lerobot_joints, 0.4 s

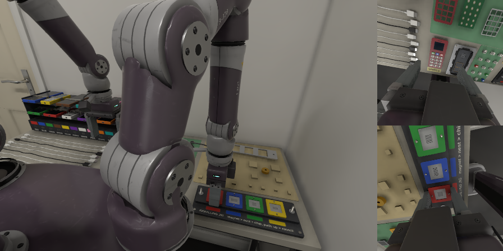R joints 24 14 30 132 -3 4 71, 269 -282 26, 0 0 -100, -100 2 0, 51. L joints -20 11 5 130 0 34 19, 332 92 143, 0 0 -100, 0 -100 0, 94. Torso joints 653. Base. Camera -128 -286 438, 88 19 -44, 22 -98 1
{"right_j1.pos": 23.9, "right_j2.pos": 14.3, "right_j3.pos": 29.8, "right_j4.pos": 132.1, "right_j5.pos": -3.5, "right_j6.pos": 3.7, "right_j7.pos": 70.7, "right_grip.pos": 55, "left_j1.pos": -19.5, "left_j2.pos": 11.3, "left_j3.pos": 4.8, "left_j4.pos": 130.1, "left_j5.pos": 0.0, "left_j6.pos": 33.8, "left_j7.pos": 19.5, "left_grip.pos": 100, "t1.pos": 653.2, "forward.pos": 0.0, "left.pos": 0.0, "turn_left.pos": 0.0}

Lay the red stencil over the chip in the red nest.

{"right_j1.pos": 23.8, "right_j2.pos": 14.3, "right_j3.pos": 29.7, "right_j4.pos": 132.1, "right_j5.pos": -3.4, "right_j6.pos": 3.8, "right_j7.pos": 70.6, "right_grip.pos": 71, "left_j1.pos": -19.5, "left_j2.pos": 11.3, "left_j3.pos": 4.8, "left_j4.pos": 130.1, "left_j5.pos": 0.0, "left_j6.pos": 33.8, "left_j7.pos": 19.5, "left_grip.pos": 100, "t1.pos": 653.2, "forward.pos": -0.2, "left.pos": -0.1, "turn_left.pos": 0.0}
